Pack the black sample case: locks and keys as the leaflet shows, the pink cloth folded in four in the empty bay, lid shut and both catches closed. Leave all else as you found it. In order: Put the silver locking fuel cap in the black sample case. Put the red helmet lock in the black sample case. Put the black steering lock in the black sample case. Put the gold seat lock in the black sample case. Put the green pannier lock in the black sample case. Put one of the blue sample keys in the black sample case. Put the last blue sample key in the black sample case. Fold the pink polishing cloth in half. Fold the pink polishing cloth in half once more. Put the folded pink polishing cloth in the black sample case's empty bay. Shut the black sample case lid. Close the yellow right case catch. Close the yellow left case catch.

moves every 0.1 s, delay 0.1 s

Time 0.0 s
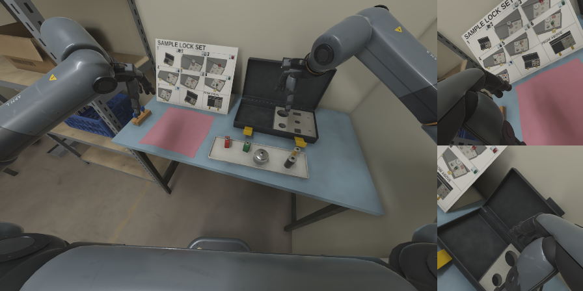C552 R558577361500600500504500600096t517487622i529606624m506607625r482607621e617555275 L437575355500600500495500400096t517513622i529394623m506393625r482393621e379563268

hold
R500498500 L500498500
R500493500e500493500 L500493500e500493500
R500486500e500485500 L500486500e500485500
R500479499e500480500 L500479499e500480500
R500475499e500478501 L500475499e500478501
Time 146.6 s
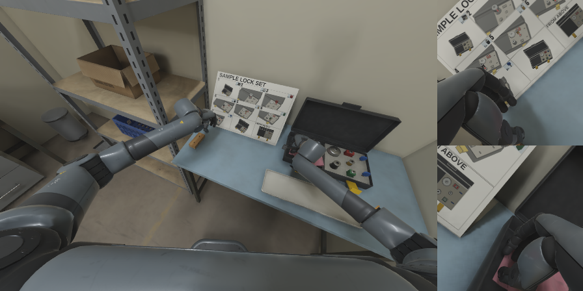C552 R597655362507598518538481591019t517530623i525565625m506565624r487540567e611598244 L490636384505600507443509418034t517478623i526428625m506428624r485428621e413589293

R499502491t499495501
R499500495
R500497498
R501489499
R502481500t500500499
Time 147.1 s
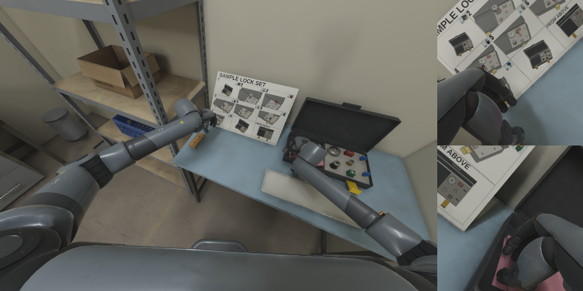C552 R596653358506598517538482591023t517525625i525565625m506565624r487540567e612597242 L490636384505600507443509418034t517478623i526428625m506428624r485428621e413589293

R505474501t500503499
R508470501
R514467502e514479500
R518471501
R513481501t500501500
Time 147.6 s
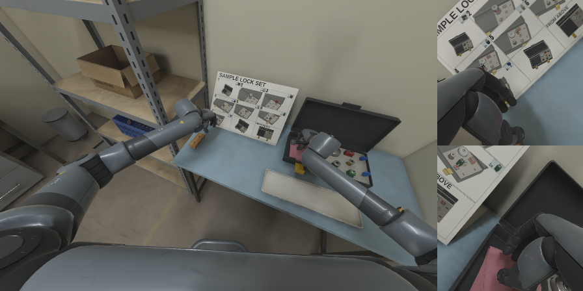C552 R601638359507598518537481591021t517528624i525565625m506565624r487540567e618588242 L490636384505600507443509418034t517478623i526428625m506428624r485428621e413589293

hold
hold
hold
hold
hold
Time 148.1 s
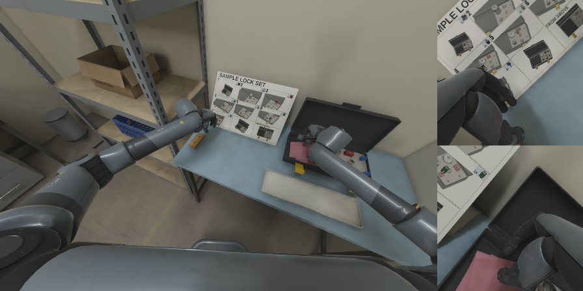C552 R603635359507598517537482591020t517528624i525565625m506565624r487540567e619587242 L490636384505600507443509418034t517478623i526428625m506428624r485428621e413589293

R500501499
hold
R500500500
hold
hold
R505497500501500500500t500498500i500502500m500503500
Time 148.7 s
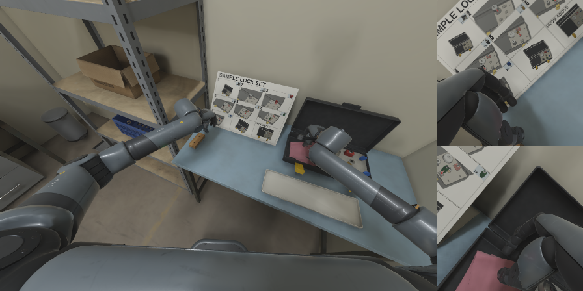C552 R604635359507598517537482591020t517528624i525565625m506565624r487540567e619588242 L490636384505600507443509418034t517478623i526428625m506428624r485428621e413589293

R510493500502500499500t500492500i501508500m500508500
R516488500502500499500t500487500i501513500m500513500
R521482501503500499500t500483500i502516500m500516500
R529478502504501498500t500484500i501515500m500515500
R534475502505501498500
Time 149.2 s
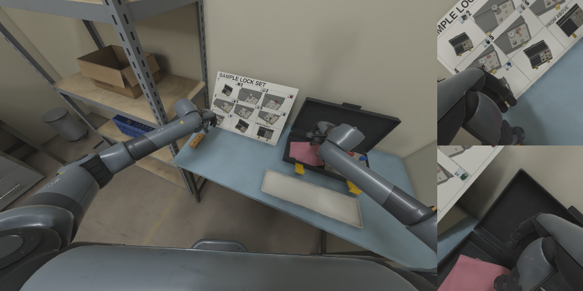C552 R614628360509597522537476590055t517511624i527583625m506583625r487540567e622583239 L490636384505600507443509418034t517478623i526428625m506428624r485428621e413589293

R537471502505501498500e509480491
R539470501506501497500e508480492
R540470502506501497500e507481492
R539471502506502497500e506482494
R539471504505502497500e504486496
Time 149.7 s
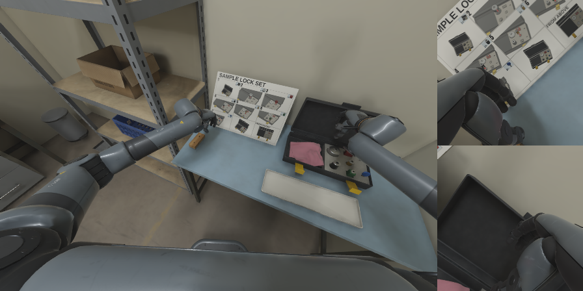C552 R637610362514593533538464585065t517505624i527587625m506587624r487540567e626572234 L490636384505600507443509418034t517478623i526428625m506428624r485428621e413589293

R539472507505501498500e503488501
R539474511505501498500e502490507
R538476515505501498500e502490514
R533480516504501498500
R528483515503501498500
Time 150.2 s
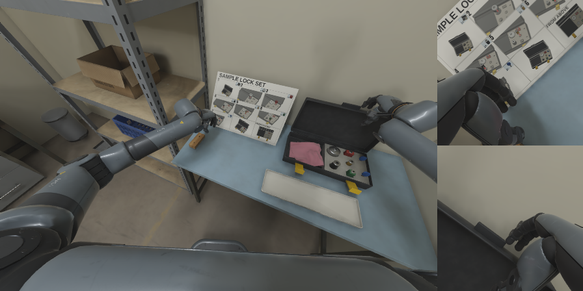C552 R657597369518590540538456581065t517505624i527587625m506587624r487540567e627566239 L490636383505600507443509418034t517478623i526428625m506428624r485428621e413589293

R521487512503500499500
R515490508502500499500
R508495503
hold
hold
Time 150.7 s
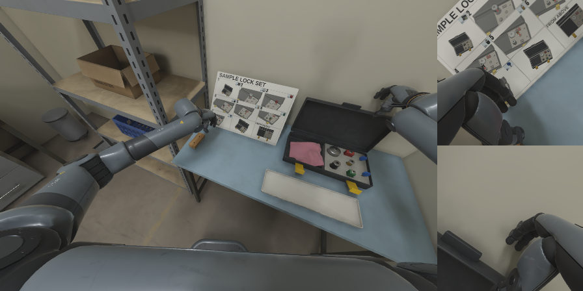C552 R663594372519589542537454580065t517505624i527587625m506587624r487540567e627565244 L490636384505600507443509418034t517478623i526428625m506428624r485428621e413589293

R499500500
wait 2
R500511502
R500523504501500500500
R501529503
R501529502
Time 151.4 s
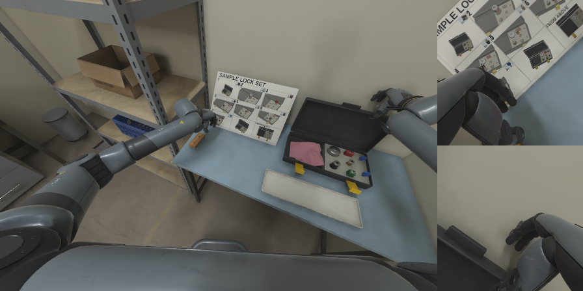C552 R663602373519588543537453580065t517505624i527587625m506587624r487540567e625571245 L490636384505600507443509418034t517478623i526428625m506428624r485428621e413589293

R500525500
R499519500t500502500i500499500m500499500
R500510499t500506500i500498500m500497500r500500499
R499503497t500501500i500499500m500498500r500499500
R495498490502500499500t500504500i500496500m500496500r500500501
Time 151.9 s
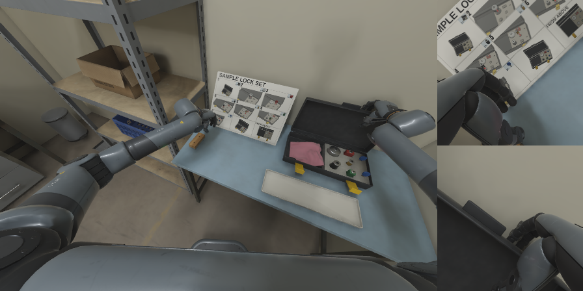C552 R663610373519588543537453580060t517509624i527586625m506585624r487540566e623577245 L490636384505600507443509418034t517478623i526428625m506428624r485428621e413589293

R491496482503500499500t500503500i500498500m500498500r500500501
R488496475503500499500t501515499i499493500m500493499r500501498
R486498470503500498500t502526496i499487499m500488498r500500497
R484502466504500498500t502527494i499486498m500487497r500500497
R483506464504500498500t499489501i500503500m500503501r500500502
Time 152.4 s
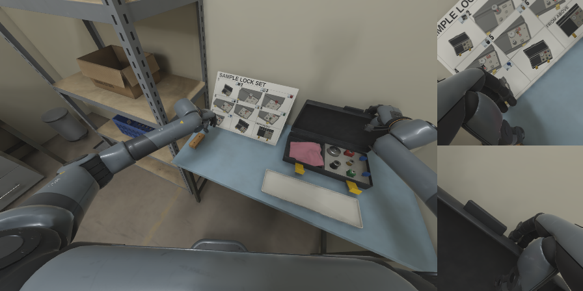C552 R657609359522585549536447577025t518532621i526574624m506574623r487540564e622583229 L490636384505600507443509418034t517478623i526428625m506428624r485428621e413589293

R483510464505500498500i501508501m500509502
R484514464506500498500m500511502r500500502e476528463
R485519465506500497500m500504500e470530465
R485523467506500497500m500499500e463534470
R486528471506500498500m500498500e456537477
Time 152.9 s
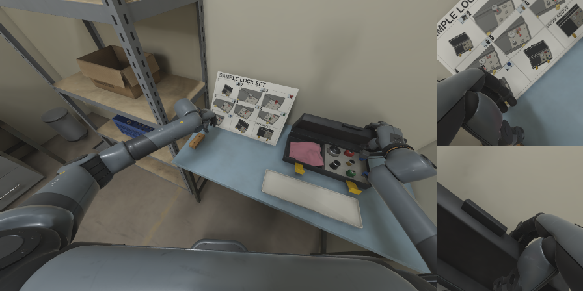C552 R648617340526578557534437570055t517512624i527582625m506584625r487540567e607598209 L490636384505600507443509418034t517478623i526428625m506428624r485428621e413589293

R487531475506500498500
R490533479505500497500
R491533482505500497500
R493529487505500498500
R495527491504500498500
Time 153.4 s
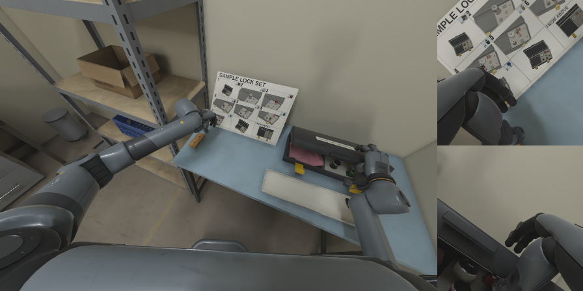C552 R643632329530571564531429564055t516511624i527582625m506582625r487540567e580615205 L490636384505600507443509418034t517478623i526428625m506428624r485428621e413589293

R497523494503500499500t501501499
R498519496503500499500
R497513493
R494507489t500499500i500503500m500503500
R494507486t500496500
